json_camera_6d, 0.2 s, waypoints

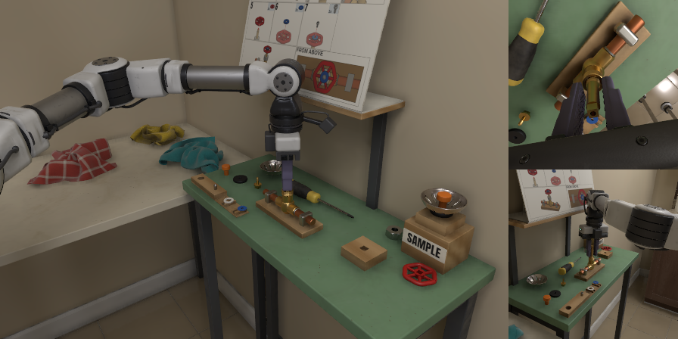R 71 26 868, 4 91 42, -2 42 -91, 20. Camera 485, -4 -90 -42
{"arm": {"position": [0.071, 0.026, 0.868], "rotation": [0.999, -0.026, -0.040, -0.025, 0.423, -0.906], "gripper": 0.020}}

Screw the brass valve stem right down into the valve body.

{"arm": {"position": [0.072, 0.027, 0.868], "rotation": [0.997, -0.069, 0.046, 0.071, 0.415, -0.907], "gripper": 0.020}}
